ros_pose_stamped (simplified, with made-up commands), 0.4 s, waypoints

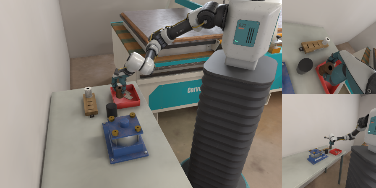R 290 -535 132, 0 0 -100, -19 -98 0, 31, tips 15 23 124, 24 70 125, 6 70 125, -10 43 56, -22 42 51. Base. Camera 1114 103 754, -72 -44 -53, -52 86 -1
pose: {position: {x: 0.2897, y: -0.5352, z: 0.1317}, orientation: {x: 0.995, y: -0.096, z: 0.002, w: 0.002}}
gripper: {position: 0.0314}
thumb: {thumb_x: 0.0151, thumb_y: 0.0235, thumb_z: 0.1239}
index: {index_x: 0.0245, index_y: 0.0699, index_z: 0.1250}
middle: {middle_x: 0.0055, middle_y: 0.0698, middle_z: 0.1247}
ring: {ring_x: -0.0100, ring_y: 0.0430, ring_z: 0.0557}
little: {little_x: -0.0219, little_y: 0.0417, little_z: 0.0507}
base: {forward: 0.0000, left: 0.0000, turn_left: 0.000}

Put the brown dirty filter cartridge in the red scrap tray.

pose: {position: {x: 0.2312, y: -0.5748, z: 0.0973}, orientation: {x: 0.955, y: -0.295, z: 0.001, w: -0.002}}
gripper: {position: 0.0166}
thumb: {thumb_x: 0.0190, thumb_y: 0.0597, thumb_z: 0.1094}
index: {index_x: 0.0217, index_y: 0.0505, index_z: 0.1190}
middle: {middle_x: 0.0053, middle_y: 0.0520, middle_z: 0.1175}
ring: {ring_x: -0.0101, ring_y: 0.0432, ring_z: 0.0556}
little: {little_x: -0.0214, little_y: 0.0412, little_z: 0.0510}
